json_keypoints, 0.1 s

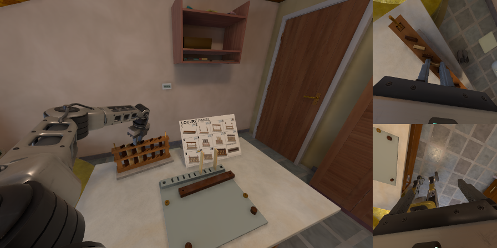R 320 -220 411, 0 0 -100, 0 -100 0, 110. L 406 660 190, -6 34 -94, 98 19 1, 24. Base. Head 39 25. Camera 111 58 584, 70 57 -42, 63 -78 0
{"right": {"points": [320.0, -220.4, 531.2, 320.0, -155.1, 411.3, 320.0, -285.1, 411.1]}, "left": {"points": [413.2, 618.5, 302.2, 427.5, 663.7, 189.8, 384.8, 655.5, 189.5]}, "base": [0.0, 0.0, 0.000], "head": [0.681, 0.435]}

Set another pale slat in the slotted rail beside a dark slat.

{"right": {"points": [320.1, -220.1, 531.3, 320.1, -154.9, 411.4, 320.1, -284.9, 411.2]}, "left": {"points": [413.2, 618.5, 301.1, 432.5, 664.6, 188.8, 379.9, 654.5, 188.4]}}
